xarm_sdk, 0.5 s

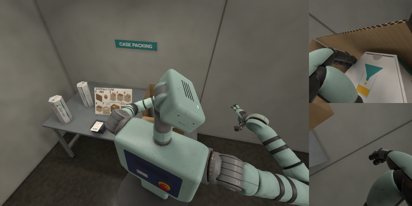R 467 -275 526, 42 0 -91, 79 50 37, 81, tips 13 -31 89, 18 110 90, 4 111 91. L 540 98 398, 2 -3 -100, -97 25 -3, 81, tips 13 20 99, 18 -92 103, 3 -91 105. Base. Camera -303 -128 1157, 68 36 -64, 47 -88 0
right.set_servo_cartesian([467.2, -274.8, 526.5, 157.8, 12.1, 117.3])
right.set_gripper_position(850)
right.move_thumb(13.0, -31.2, 88.6)
right.move_index(17.7, 109.7, 89.9)
right.move_middle(3.6, 110.6, 90.8)
left.set_servo_cartesian([539.6, 98.4, 397.6, -178.3, -1.4, -104.3])
left.set_gripper_position(850)
left.move_thumb(13.0, 20.4, 98.6)
left.move_index(17.7, -91.6, 102.5)
left.move_middle(3.5, -90.6, 105.3)
base.move(0.0, 0.0, 0.0)

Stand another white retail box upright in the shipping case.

right.set_servo_cartesian([467.0, -274.6, 526.6, 157.8, 12.1, 117.3])
right.move_thumb(12.9, -31.3, 88.4)
right.move_index(17.7, 109.8, 90.4)
right.move_middle(3.6, 110.6, 90.7)
left.set_servo_cartesian([539.4, 96.7, 304.1, -178.2, -1.5, -104.3])
left.move_thumb(11.1, 2.4, 103.6)
left.move_index(17.4, -70.8, 107.1)
left.move_middle(4.2, -74.6, 106.3)
base.move(-0.1, -0.1, 0.0)
